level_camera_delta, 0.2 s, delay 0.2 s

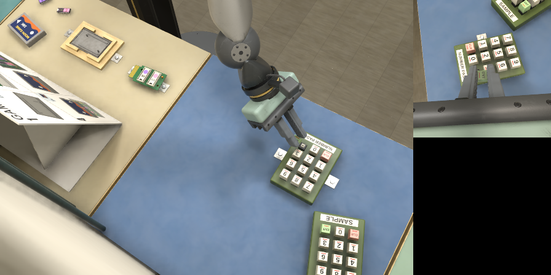R 96 741 334, 47 77 -43, -67 0 -74, 14. Base. Camera 822, -10 90 42, 99 11 0

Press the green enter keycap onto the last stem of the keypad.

R519509503501482500486 B500500500
